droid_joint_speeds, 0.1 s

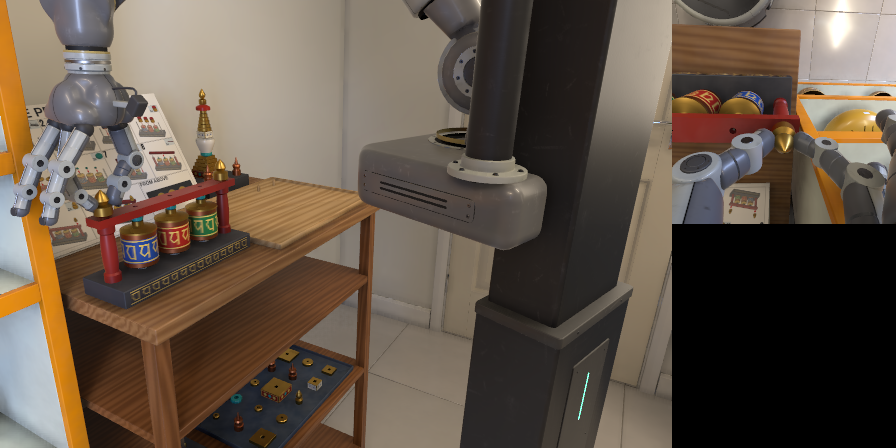R joints -26 35 34 99 -38 59 -55, 399 454 174, -1 5 -100, -31 95 5, 17, tips 0 -21 176, 30 98 175, 0 19 178, -30 101 173. Torso joints 833. Base. Camera -381 669 396, 71 -62 -34, -65 -76 2

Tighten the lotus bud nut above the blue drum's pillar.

[0.18, 0.10, 0.26, -0.05, -0.21, 0.14, -1.19, 0.87, 0.000, -0.013, 0.001, 0.000, 0.000, 0.000, 0.000, 0.012, 0.001, 0.000, 0.008, -0.009, 0.000, 0.000, 0.000, 0.00]
